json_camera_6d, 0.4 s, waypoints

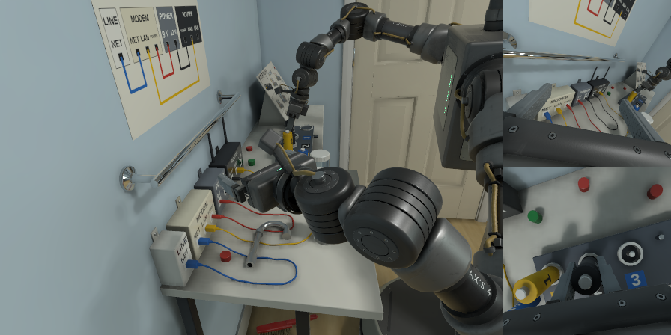R 145 -147 1199, -22 83 52, 26 -46 85, 33. L 2 -1 562, -46 -23 86, 85 -40 35, 110. Camera 528, -10 -89 -45
{"right": {"position": [0.145, -0.147, 1.199], "rotation": [-0.942, -0.316, 0.113, 0.257, -0.463, 0.848], "gripper": 0.033}, "left": {"position": [0.002, -0.001, 0.562], "rotation": [-0.268, -0.886, -0.379, 0.846, -0.405, 0.348], "gripper": 0.110}}

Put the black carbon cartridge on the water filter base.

{"right": {"position": [0.146, -0.135, 1.206], "rotation": [-0.942, -0.316, 0.113, 0.257, -0.462, 0.849], "gripper": 0.026}, "left": {"position": [0.002, -0.001, 0.562], "rotation": [-0.268, -0.886, -0.379, 0.846, -0.405, 0.348], "gripper": 0.110}}
